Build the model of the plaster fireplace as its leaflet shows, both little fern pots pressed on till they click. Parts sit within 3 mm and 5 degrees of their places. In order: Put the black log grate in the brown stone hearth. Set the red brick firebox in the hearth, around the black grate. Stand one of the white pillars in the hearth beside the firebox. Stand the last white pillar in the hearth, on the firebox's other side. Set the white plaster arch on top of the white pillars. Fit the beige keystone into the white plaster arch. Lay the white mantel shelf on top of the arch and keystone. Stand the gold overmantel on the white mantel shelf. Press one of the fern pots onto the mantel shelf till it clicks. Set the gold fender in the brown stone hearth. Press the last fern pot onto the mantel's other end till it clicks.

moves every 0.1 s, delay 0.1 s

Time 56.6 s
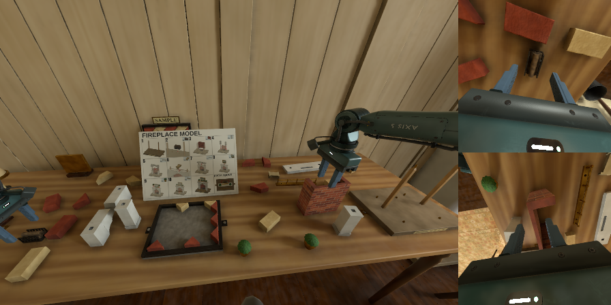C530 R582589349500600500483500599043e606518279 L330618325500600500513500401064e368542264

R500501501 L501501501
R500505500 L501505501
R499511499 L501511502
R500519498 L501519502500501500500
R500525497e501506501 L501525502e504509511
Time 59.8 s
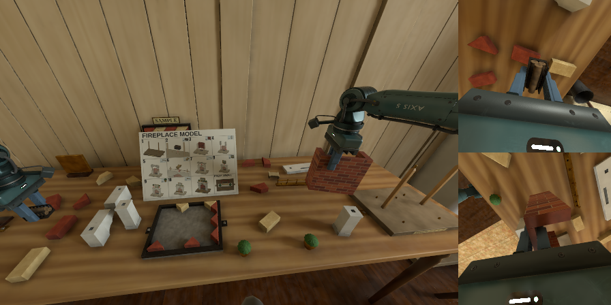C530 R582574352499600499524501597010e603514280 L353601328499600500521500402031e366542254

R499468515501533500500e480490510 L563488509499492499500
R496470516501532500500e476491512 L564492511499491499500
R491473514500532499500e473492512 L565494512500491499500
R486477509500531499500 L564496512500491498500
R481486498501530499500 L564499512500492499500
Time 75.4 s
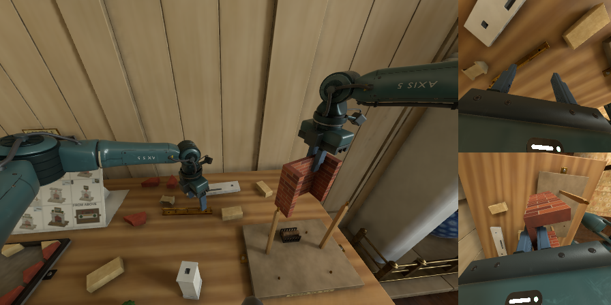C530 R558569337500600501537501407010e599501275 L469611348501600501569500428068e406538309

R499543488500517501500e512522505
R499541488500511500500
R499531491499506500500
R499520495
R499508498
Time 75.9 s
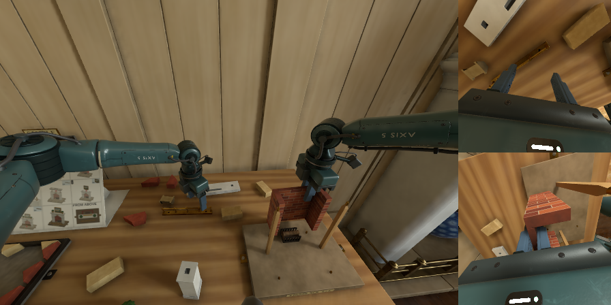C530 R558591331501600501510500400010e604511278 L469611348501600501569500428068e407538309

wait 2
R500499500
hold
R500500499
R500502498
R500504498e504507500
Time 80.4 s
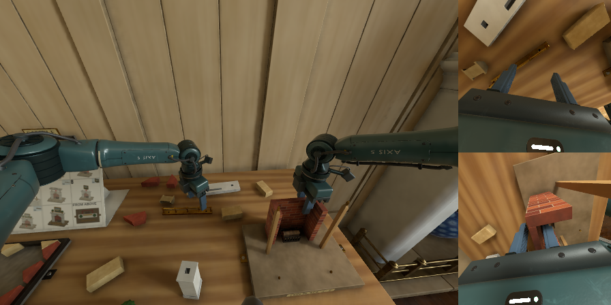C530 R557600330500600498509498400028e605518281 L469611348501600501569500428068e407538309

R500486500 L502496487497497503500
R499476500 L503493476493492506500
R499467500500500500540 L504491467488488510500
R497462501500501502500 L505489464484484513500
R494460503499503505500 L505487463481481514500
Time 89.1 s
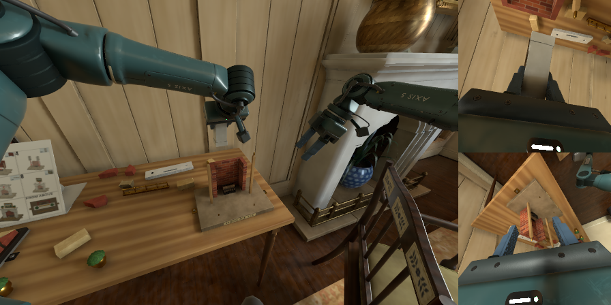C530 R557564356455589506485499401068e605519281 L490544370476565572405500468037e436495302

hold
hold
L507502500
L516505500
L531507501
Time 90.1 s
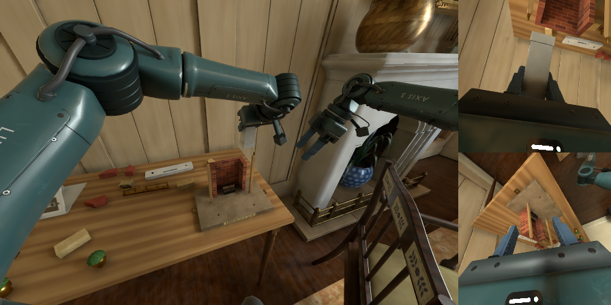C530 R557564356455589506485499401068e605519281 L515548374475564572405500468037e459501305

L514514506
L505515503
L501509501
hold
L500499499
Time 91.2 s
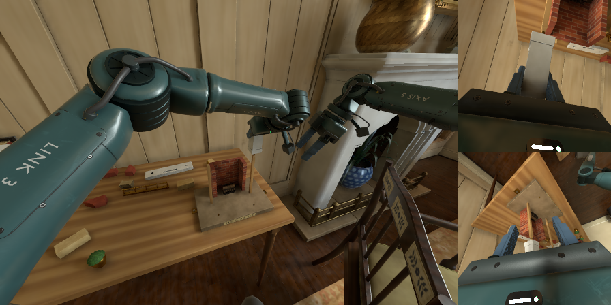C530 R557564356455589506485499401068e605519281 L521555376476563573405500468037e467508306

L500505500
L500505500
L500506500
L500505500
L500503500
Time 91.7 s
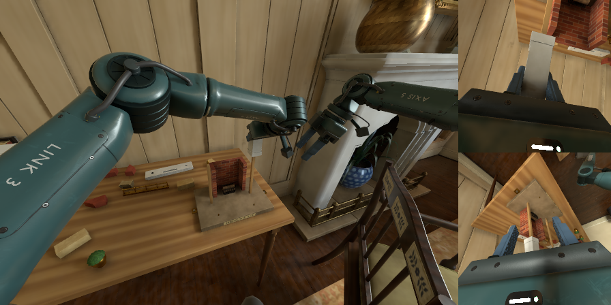C530 R557564356455589506485499401068e605519281 L521558376477563574405501469037e466509306

hold
hold
hold
L500503499
L500509499
L499516500
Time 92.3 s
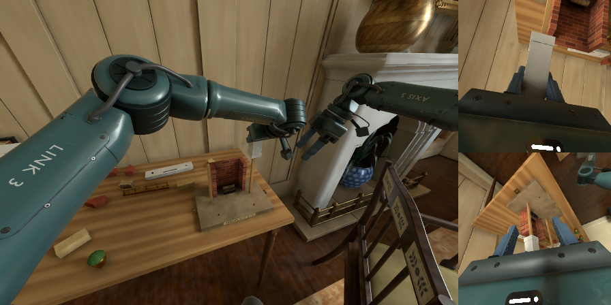C530 R557564356455589506485499401068e605519281 L521560376477563574405501469037e467509307

L500523500
L500531500
L500535500
L500538499
L501538499
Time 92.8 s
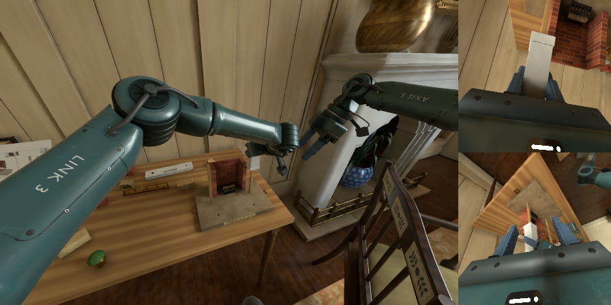C530 R557564356455589506485499401068e605519281 L521576376476563574405501469037e468516309

L500539499e503528508
L500540499e502531508
L500538499e501531506
L500537499e503531505
L500533499e501524502
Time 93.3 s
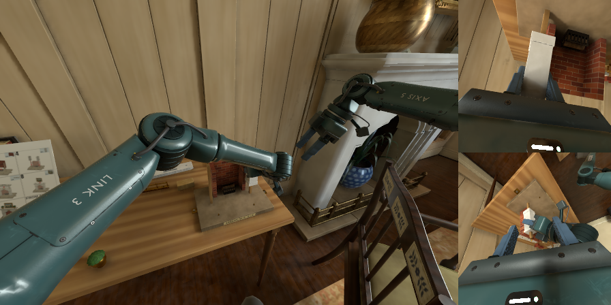C530 R557564356455589506485499401068e605519281 L521596376476563574405501469037e469530312

L500526499e502523502
L500519499e500520502
L500513499e500513501
L500510499e502508500
L500508499e500506500
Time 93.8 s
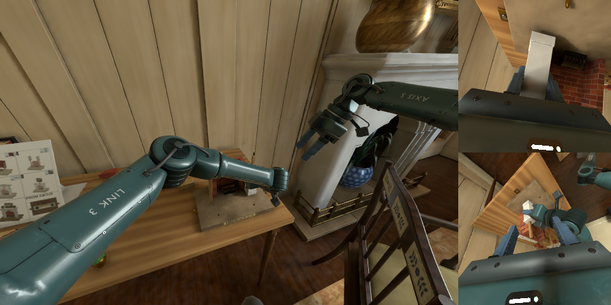C530 R557564356455589506485499401068e605519281 L521608376476563574405501469037e470541313

L500505499
L500503499
hold
hold
L500500500500500500500
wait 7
L500500500500500500517
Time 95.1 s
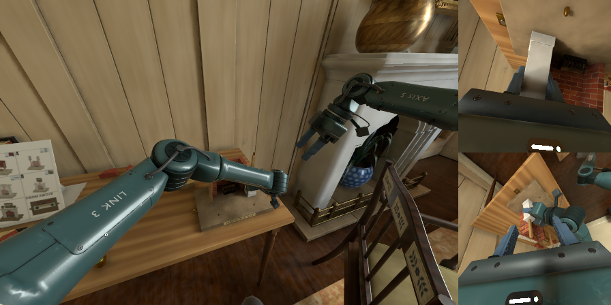C530 R557564356455589506485499401068e605519281 L521610377476563574405501469037e470543313

hold
hold
hold
hold
R500494500 L501497496
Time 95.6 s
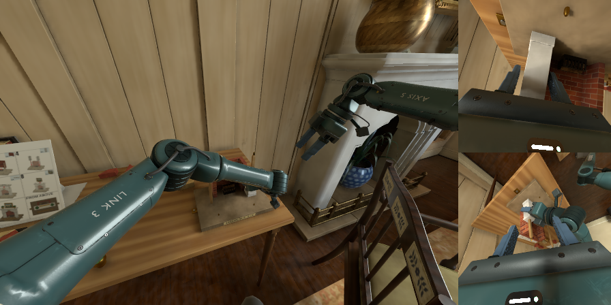C530 R557564356455589506485499401068e605519281 L521610376476563574405501469054e470543313

R500486500 L503492489
R499480500 L505485482
R499479500 L507479476500499500518
R500485501 L508475472498500499500
R500494500 L507471471496503499500
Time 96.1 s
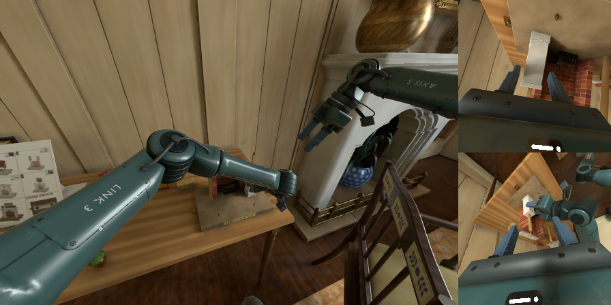C530 R557555356455589506484499401068e603516282 L523603367476563574405501469058e470538313

L498468478491507498500
L487465486485512497500
L477466496480515496500
L472469504478517497500
L467473510477518498500
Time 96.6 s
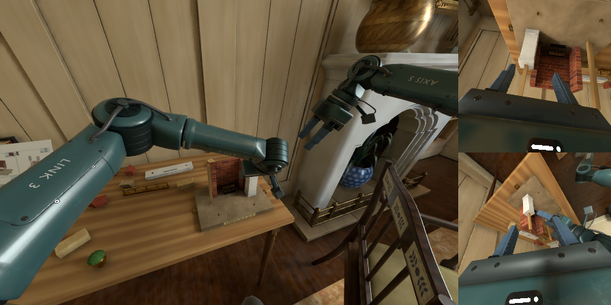C530 R557554356455589506485499401068e603516282 L519587359490578561401500484072e453524315

L462476513477517499500
L458478515482513500500
L456479516489509501500
L463486512495505501500
L476497505
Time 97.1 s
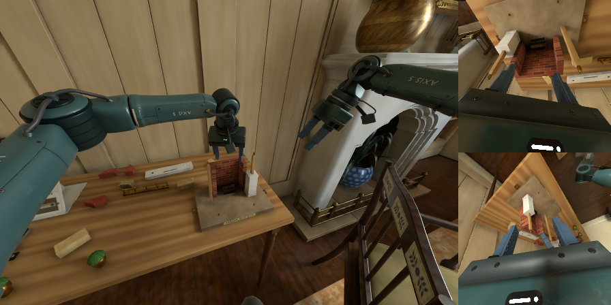C530 R557555356455589506485499401068e603516282 L496573366505595530401501512072e429521314

L488503502
L496503501
L499501500
hold
hold
hold
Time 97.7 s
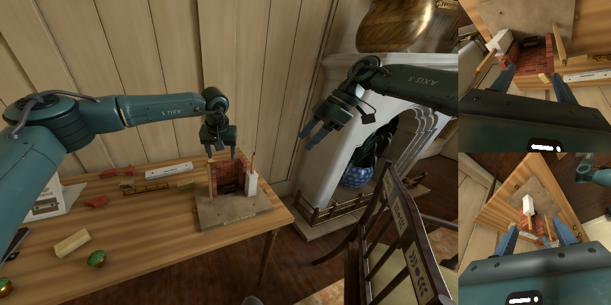C530 R557555356455589506485499401068e603516282 L492573367504595530401501513072e424522313

B500502501
B500504503
B500507504
B500509505
B500511506
B500512507
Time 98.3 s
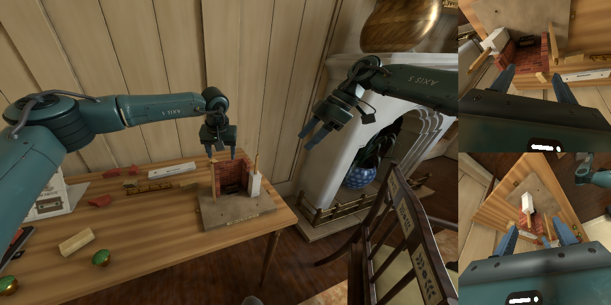C530 R557555356455589506485499401068e602516282 L492573367504595530401501513072e424522313

B500514508
B500516510
B500518511
B500520512
B500522512
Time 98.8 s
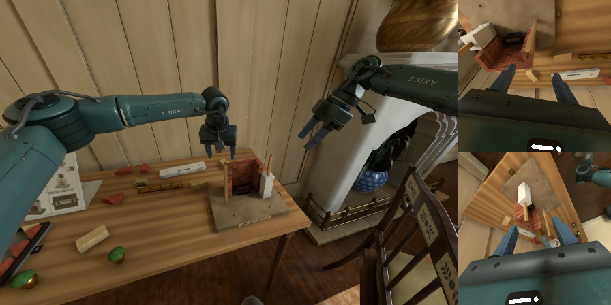C530 R557555356455589506485499401068e601516282 L492573367504595530401501513072e423522313

B500524514
B500526515
B500527516
B500528517
B500530517
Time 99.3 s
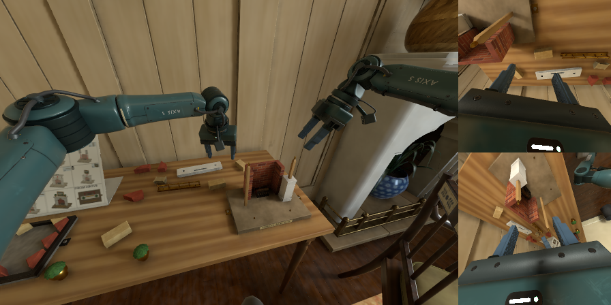C530 R557555356455589506485499401068e603516282 L492573367504595530401501513072e424522313

B500531518
B500533519
B500534520
B500534520
B500536521
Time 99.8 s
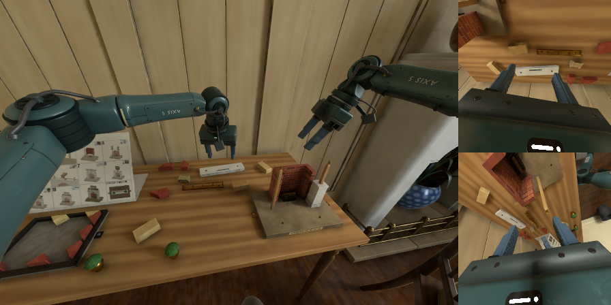C530 R557555356455589506485499401068e603516282 L492573367504595530401501513072e424522313

B500537522
B500538522
B500538523
B500538522
B500539523
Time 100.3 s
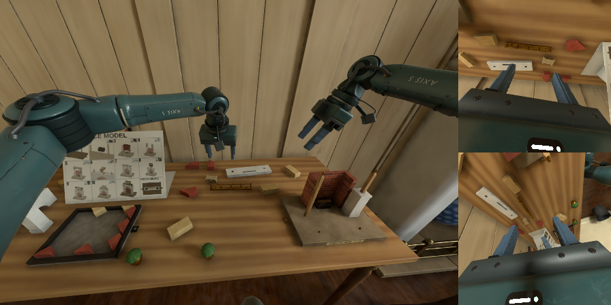C530 R557555356455589506485499401068e603516282 L492573367504595530401501513072e424522313

B500541523
B500540524
B499540524
B499540524
B500541523
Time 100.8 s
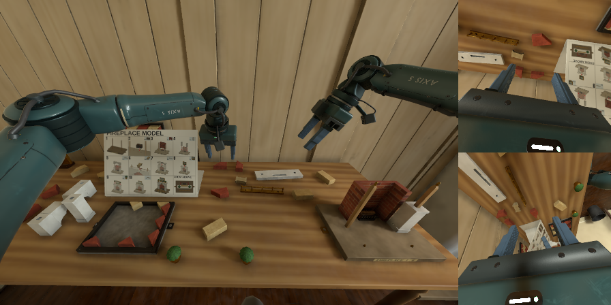C530 R557555356455589506485499401068e603516282 L492573367504595530401501513072e424522313

B500541523
B500540523
B500539523
B500539523
B500538523
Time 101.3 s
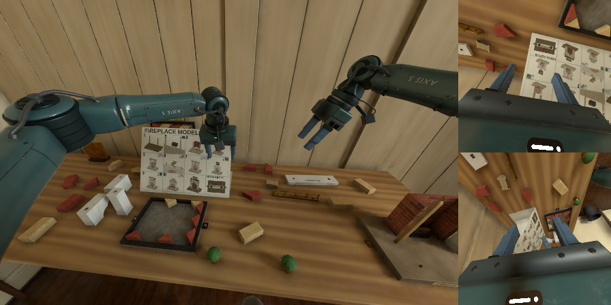C530 R557555356455589506485499401068e603516282 L492573367504595530401501513072e424522313

B500537522
B500537522
B499537521
B499535521
B500534520
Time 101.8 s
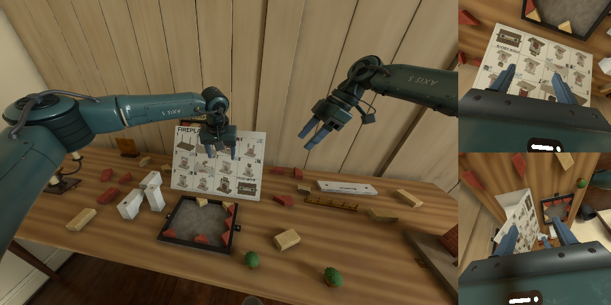C530 R557555356455589506485499401068e603516281 L492573367504595530401501513072e424522313

B500533519
B500532518
B500530518
B500529517
B500528516
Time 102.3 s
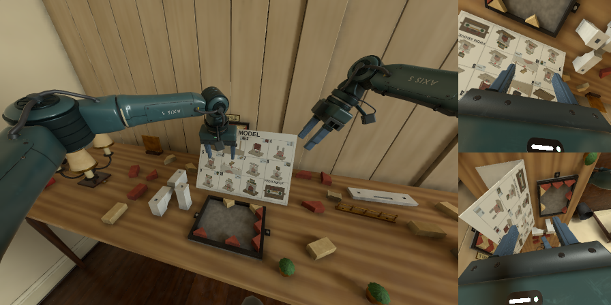C530 R557555356455589506485499401068e603516282 L492573367504595530401501513072e424522313

B500526515
B500524515
B500522513
B500521512
B500519511
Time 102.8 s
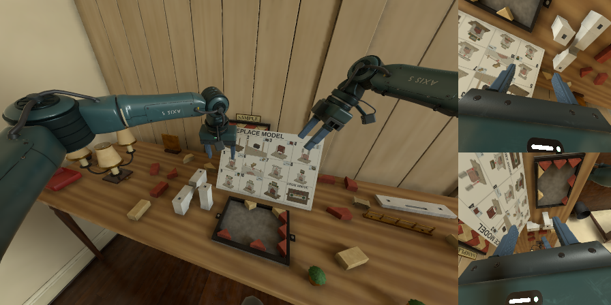C530 R557555356455589506485499401068e603516282 L492573367504595530401501513072e424522313

B501517510
B501515509
B500513508
B500511507
B500509505
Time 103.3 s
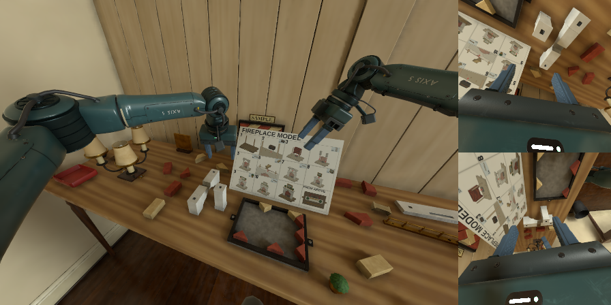C530 R557555356455589506485499401068e602516282 L492573367504595530401501513072e423522313

B500507504
B500505503
B500503502
hold
hold
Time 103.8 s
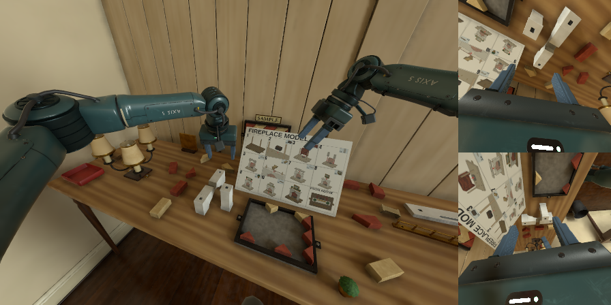C530 R557555356455589506485499401068e603516282 L492573367504595530401501513072e424522313

R502493496
R503485490500499500500
R505480476500495500500
R507481465500490501500
R507485459500480502500
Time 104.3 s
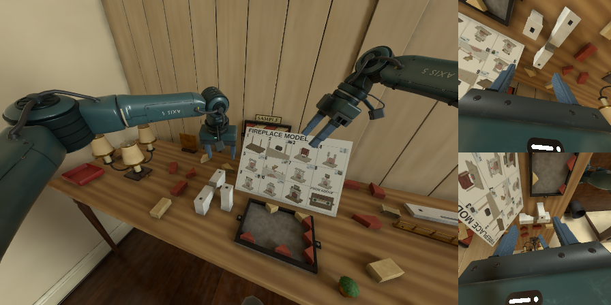C530 R559549351455589505488499401068e606514278 L492573367504595530401501513072e424522313

R504491459499472503500
R501496460499467503500
R499499462499466503500
R497501465498466503500
R495503467498465502500
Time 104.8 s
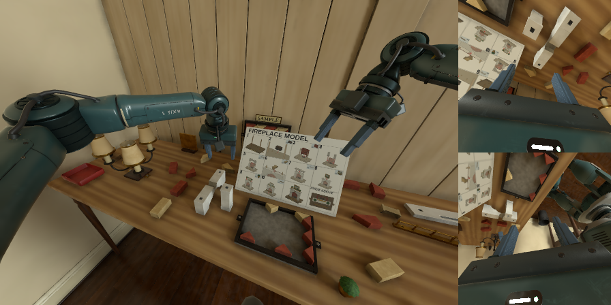C530 R560545329454587482537500407068e612515272 L492573367504595530401501513072e424522313

R493506470498465502500
R492507472497465502500e492501509
R491509476497465502500e488495510
R489509479497465501500e484488510
R488510482497466501500e480482510
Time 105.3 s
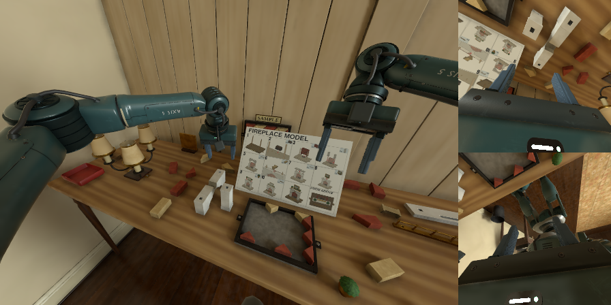C530 R557548314473584453586500449068e609516276 L492573367504595530401501513072e424522313

R488511485497466501500e476480510
R488512489497465500500e471479511
R487512492497465500500e467478511
R486512494497466500500e464478510
R486513496497466499500e464483510
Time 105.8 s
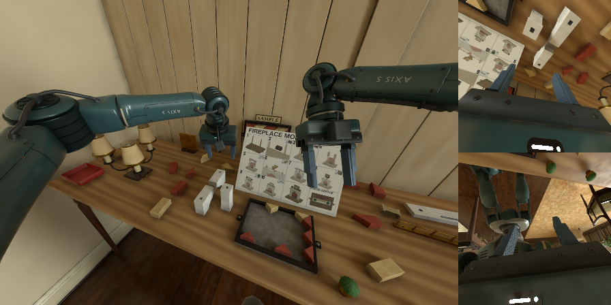C530 R551553306504581441600499506068e594505282 L492573367504595530401501513072e424522313

R486513499498466498500e463486509
R486513501498466499500e465490508
R486513502497465499500e465491506
R485513504498465498500e465493505
R484512506499466497500e464491502
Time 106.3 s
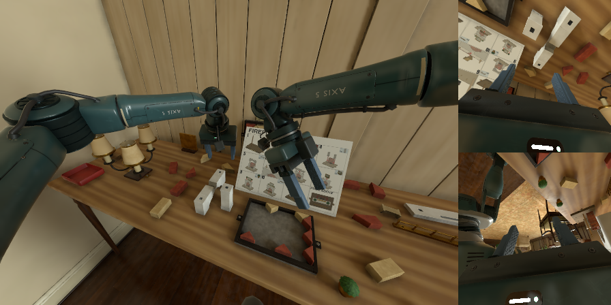C530 R543561305546577455571500571068e575498287 L492573367504595530401501513072e424522313

R484513507499466497500e468494501
R483514508499466497500e473499503
R482514510499466497500e478503504
R481513511499466497500e480503503
R480514512500466497500e481502501
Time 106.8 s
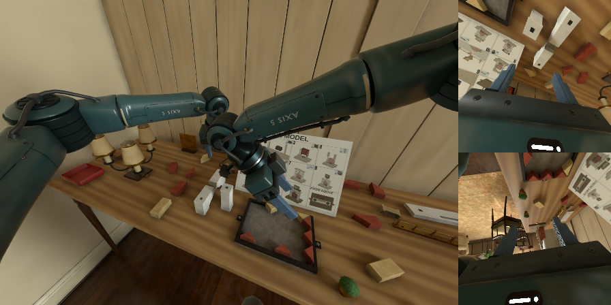C530 R534569310568572491513499599068e558496288 L492573367504595530401501513072e424522313

R478515513500466497500
R477515514501465497500
R476516515501466498500
R475516516501466498500e492507504
R473518518502466498500e493509505
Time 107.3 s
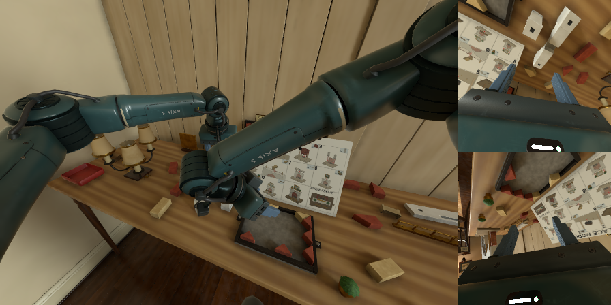C530 R522577317563569536450500587068e549498289 L492573367504595530401501513072e424522313

R472519519503467498500e493508504
R469521520503468498500
R467523522502472498500
R465529528501482499500e492537518
R465535533501493500500e495562526
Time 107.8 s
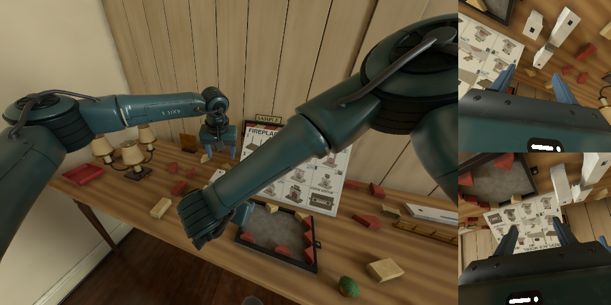C530 R506588328533565569410501543068e544504292 L492573367504595530401501513072e424522313

R471539537e497572523
R479536536e498566514
R491528529e500547507
R499517519e501521502
R502508510
